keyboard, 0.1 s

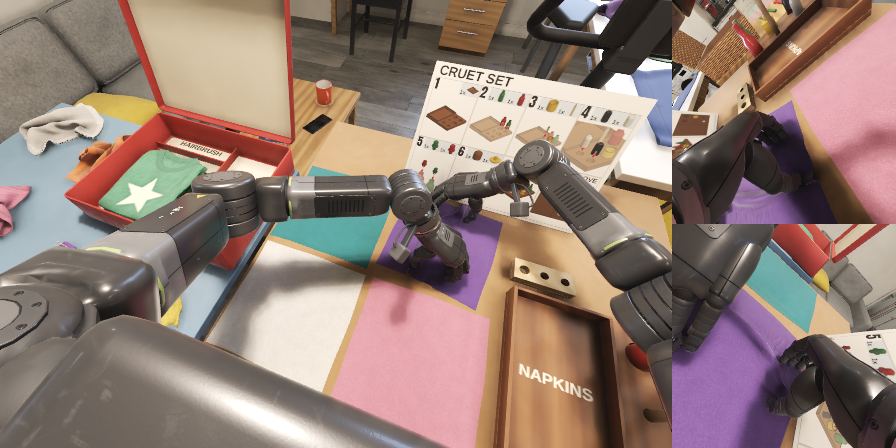R 277 593 416, 2 100 -1, -92 2 39, 57, tips 15 9 124, 21 79 125, 4 82 125, -13 85 122, -28 87 109. L 204 593 267, -2 100 1, -92 -2 38, 58, tips 15 -9 124, 21 -82 125, 4 -82 125, -12 -84 122, -28 -87 109. Base. Head 20 54. Camera 608, -1 84 55, 100 2 0

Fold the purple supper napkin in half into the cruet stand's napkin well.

R> a2 w1 z4 L> d2 z4 index 0 -1 0
